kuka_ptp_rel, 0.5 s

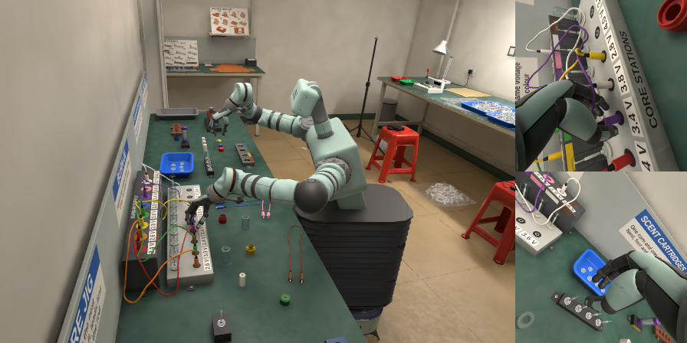R joints 101 54 -33 111 121 -141 113, 571 -119 212, 0 0 -100, 99 13 0, 22, tips 13 22 105, 20 57 106, 5 56 106. L joints 107 97 -87 119 75 -59 26, 610 345 62, 30 48 -83, -77 63 8, 25, tips 13 -21 104, 20 -58 105, 6 -58 105. Torso joints 71. Base. Camera 436 1305 747, -2 -89 -45, -100 0 5

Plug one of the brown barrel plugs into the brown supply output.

R: PTP_REL {A1 0.03, A2 0.05, A3 0.00, A4 0.05, A5 0.06, A6 0.00, A7 0.04}
R: GRIP(22.1)
L: PTP_REL {A1 1.49, A2 0.37, A3 0.86, A4 0.98, A5 2.38, A6 -2.34, A7 0.24}
L: GRIP(26.6)
L: SET_thumb({thumb_x -0.2, thumb_y -2.0, thumb_z 0.3})
